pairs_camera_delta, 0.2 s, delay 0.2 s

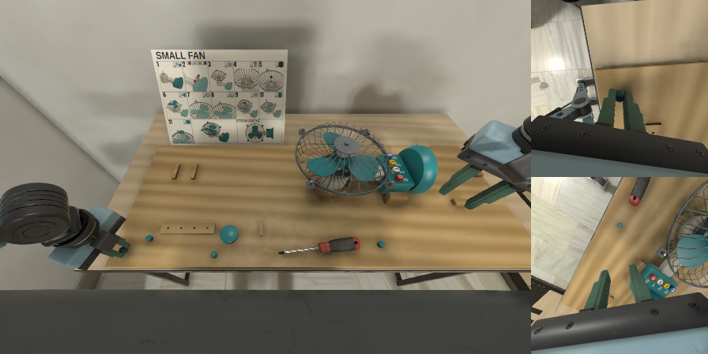R 347 31 337, -1 58 82, -71 -58 40, 31. L -352 175 461, 0 58 82, 29 -78 55, 13. Base. Head 0 55. Camera 514, 0 -58 -82

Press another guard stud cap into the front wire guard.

R: position x=-33 y=+62 z=+57 | L: position x=+0 y=-56 z=-52 grip=-13 | base forward=+0 left=+0 turn_left=+0.0
